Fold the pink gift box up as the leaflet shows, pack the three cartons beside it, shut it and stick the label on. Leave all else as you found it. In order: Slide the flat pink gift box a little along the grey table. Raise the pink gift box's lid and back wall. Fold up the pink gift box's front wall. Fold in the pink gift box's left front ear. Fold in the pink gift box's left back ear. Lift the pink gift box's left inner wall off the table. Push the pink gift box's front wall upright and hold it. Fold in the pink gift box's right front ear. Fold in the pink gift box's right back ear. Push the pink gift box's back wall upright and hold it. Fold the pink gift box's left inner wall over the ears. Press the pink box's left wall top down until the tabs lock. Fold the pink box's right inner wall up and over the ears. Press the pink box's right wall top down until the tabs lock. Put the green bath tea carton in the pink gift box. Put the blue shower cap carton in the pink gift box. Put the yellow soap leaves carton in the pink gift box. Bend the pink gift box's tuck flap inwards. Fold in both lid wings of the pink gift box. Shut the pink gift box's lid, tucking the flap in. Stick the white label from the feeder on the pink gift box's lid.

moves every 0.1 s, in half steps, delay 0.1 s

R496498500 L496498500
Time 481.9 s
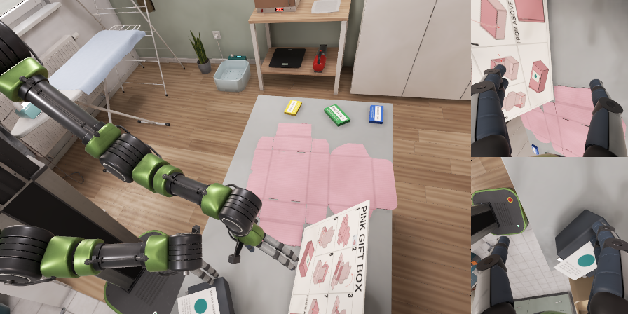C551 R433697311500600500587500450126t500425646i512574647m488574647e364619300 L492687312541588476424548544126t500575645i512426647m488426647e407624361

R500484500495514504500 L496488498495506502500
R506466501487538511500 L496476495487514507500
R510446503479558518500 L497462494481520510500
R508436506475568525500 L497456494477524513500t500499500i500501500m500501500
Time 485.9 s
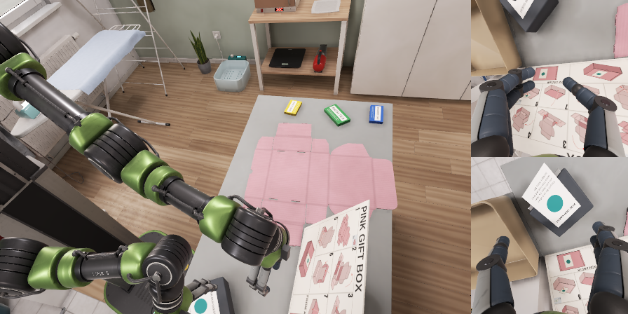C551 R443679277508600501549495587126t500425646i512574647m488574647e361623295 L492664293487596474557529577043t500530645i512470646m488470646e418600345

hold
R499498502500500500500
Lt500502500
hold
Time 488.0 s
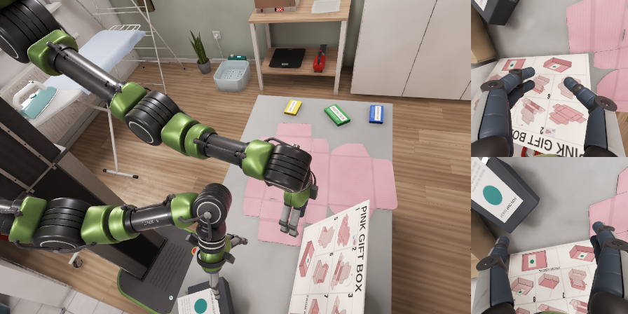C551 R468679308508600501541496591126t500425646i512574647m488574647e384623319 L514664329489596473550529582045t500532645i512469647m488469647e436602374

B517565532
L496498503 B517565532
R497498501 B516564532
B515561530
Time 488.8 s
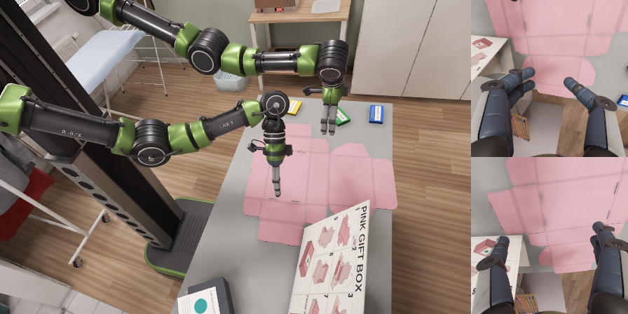C551 R508679377507600502525496597126t500425646i512574647m488574647e423623372 L550664406494596471535529589045t500532645i512469647m488469647e465602436

B507528514
B505518509
B503509504
hold
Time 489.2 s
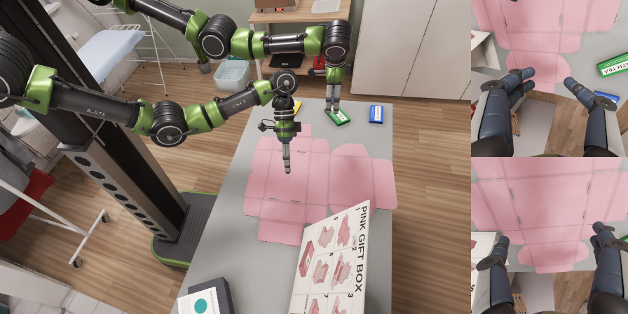C551 R516679394507600503520496598126t500425646i512574647m488574647e431623386 L557664425495596471531529591045t500532645i512469647m488469647e470602451

hold
hold
hold
hold
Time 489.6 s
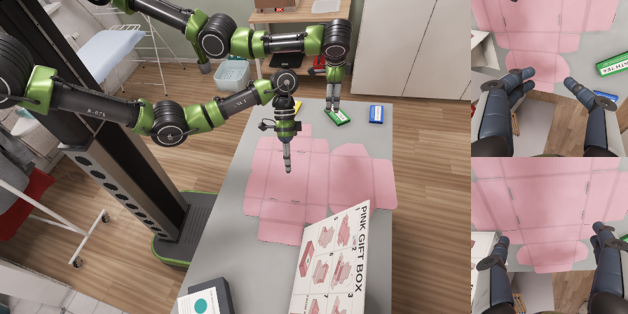C551 R516679394507600503520495598126t500425646i512574647m488574647e432623387 L556664424495596472531528591045t500532645i512469647m488469647e471602452

hold
hold
hold
hold
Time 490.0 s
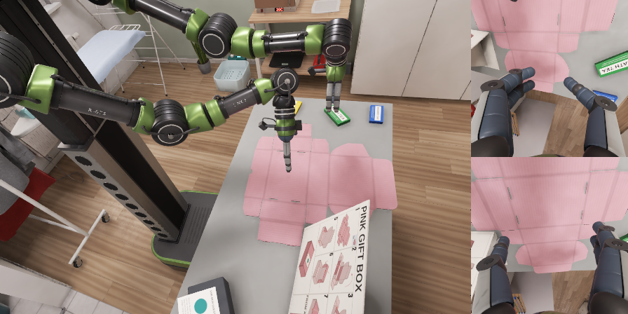C551 R516679395507600503520496598126t500425646i512574647m488574647e432623387 L557664425495596471531529591045t500532645i512469647m488469647e471602452

hold
R496504498 L496502500
R498516499e506512501 L496516500e505508498
R497534501e506530501 L496532503e505526498
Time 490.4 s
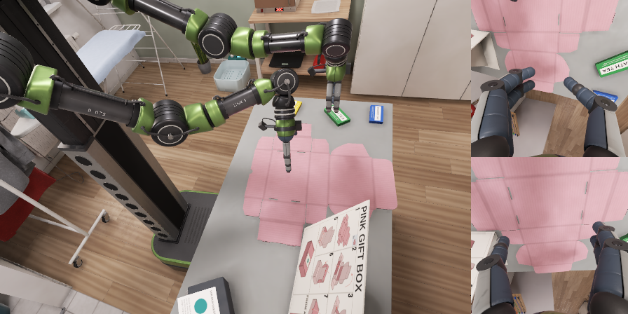C551 R516679394507600503520496598126t500425646i512574647m488574647e432623387 L557664425495596471531529591045t500532645i512469647m488469647e471602452

R497550501e506546501 L496550500e505540498
R498562499e504550500 L496562500e505542498
R498560499e504548500 L496560498e505542498
R496556498e504548500 L496556500e505544498
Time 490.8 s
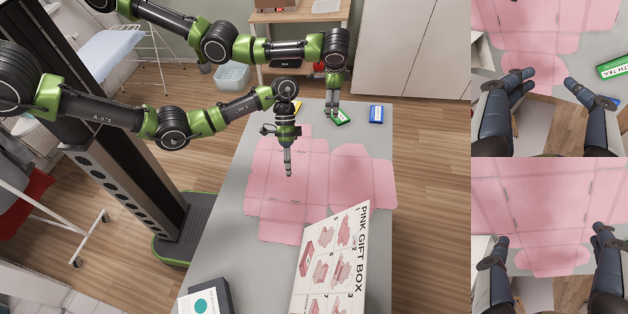C551 R516687395507600503520496598126t500425646i512574647m488574647e432630387 L557672425495596471531529591045t500532645i512469647m488469647e471608452

R496552498e504548500 L496550500e505544498
R496550500e504548500 L496548500e505544498
R498550499e504548500 L496548500e505544498
R498550499e506548501 L496550500e505544498
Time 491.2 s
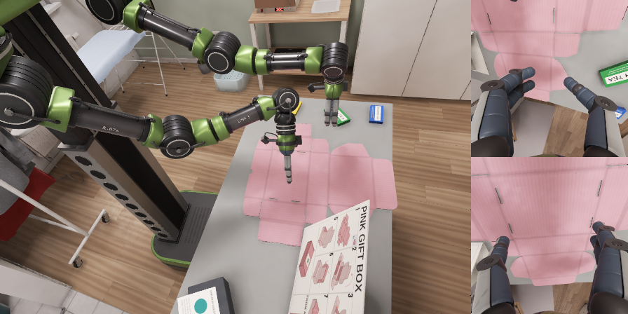C551 R516695395507600503520496598126t500425646i512574647m488574647e432639387 L557681425495596471531529591045t500532645i512469647m488469647e471617452

R498550499e504548500 L496550500e505544498
R496546498e504548500 L496546500e505544498
R496534498e504544500 L496534500e504542500
hold
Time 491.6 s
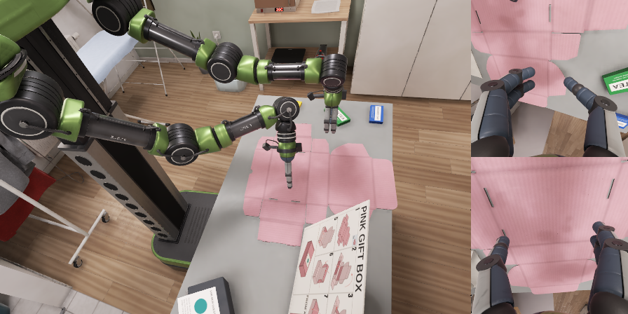C551 R516705395507600503520496598126t500425646i512574647m488574647e432648387 L557691425495596471531529591045t500532645i512469647m488469647e471626452

hold
hold
hold
R497500501
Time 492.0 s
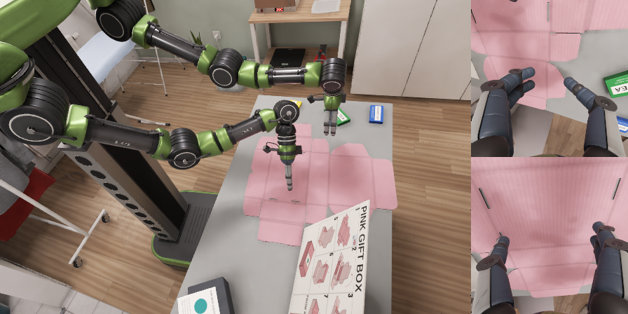C551 R516708394507600503520496598126t500425646i512574647m488574647e432652387 L557693425495596471531529591045t500532645i512469647m488469647e471631452

hold
hold
R494516503498502504500
R490544511494506511500
R489552512493506512500
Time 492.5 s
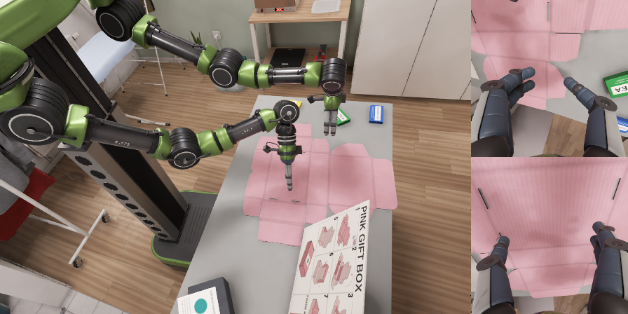C551 R516708395507600503521496598126t500425646i512574647m488574647e432651387 L557693425495596471531529591045t500532645i512469647m488469647e471630452

R493536510495504509500
hold
hold
hold
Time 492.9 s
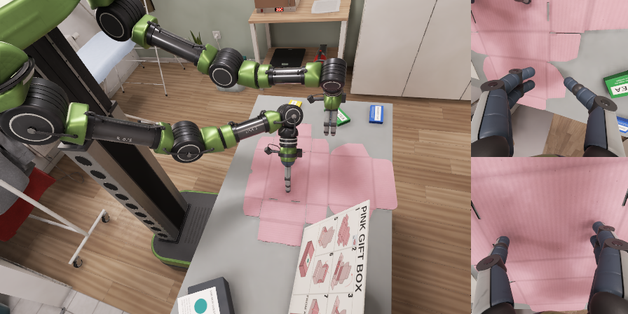C551 R515715397501600499523500597126t500425646i512574647m488574647e436647390 L557693425495596471531529591045t500532645i512469647m488469647e471630452

hold
hold
hold
R495496497
hold
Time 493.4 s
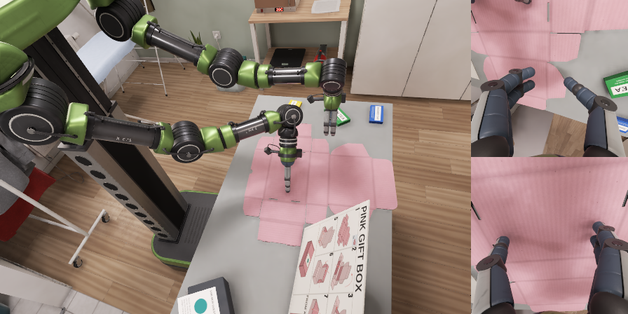C551 R515715396501600500523500597126t500425646i512574647m488574647e436647390 L557693425495596471531529591045t500532645i512469647m488469647e471630452

hold
hold
hold
R498500499
R498502499
